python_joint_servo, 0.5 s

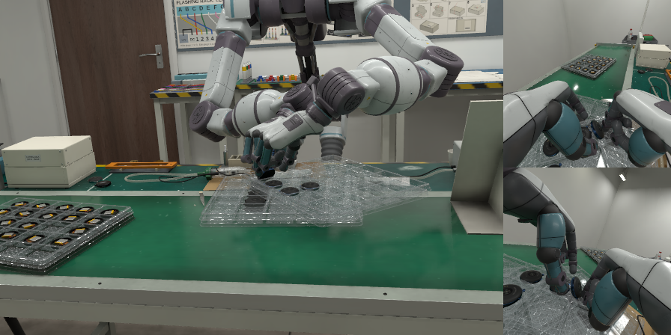R joints 64 6 -60 94 -26 -99 94, 771 83 64, 45 -2 -89, 69 -63 36, 0, tips 30 54 100, 26 60 154, 8 54 93. L joints 81 39 -55 78 94 -60 -8, 807 126 93, -30 -37 -88, -77 64 0, 30, tips 21 -23 153, 22 -93 155, 9 -55 92. Torso joints 441. Base. Camera 1962 519 441, -90 -35 -27, -34 94 -6
right.servo_j([1.114, 0.113, -1.040, 1.646, -0.446, -1.732, 1.640])
right.gripper.move(0.000)
right.move_thumb(0.030, 0.054, 0.100)
right.move_index(0.026, 0.060, 0.154)
right.move_middle(0.008, 0.054, 0.093)
left.servo_j([1.406, 0.676, -0.968, 1.358, 1.647, -1.055, -0.147])
left.gripper.move(0.030)
left.move_thumb(0.021, -0.023, 0.153)
left.move_index(0.022, -0.093, 0.155)
left.move_middle(0.009, -0.055, 0.092)
torso.move(0.441)
base.move(0.000, 0.000, 0.000)

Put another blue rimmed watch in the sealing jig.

right.servo_j([1.114, 0.113, -1.041, 1.645, -0.446, -1.732, 1.640])
right.move_index(0.025, 0.061, 0.154)
left.servo_j([1.394, 0.681, -0.993, 1.390, 1.638, -1.022, -0.124])
left.move_index(0.021, -0.093, 0.155)
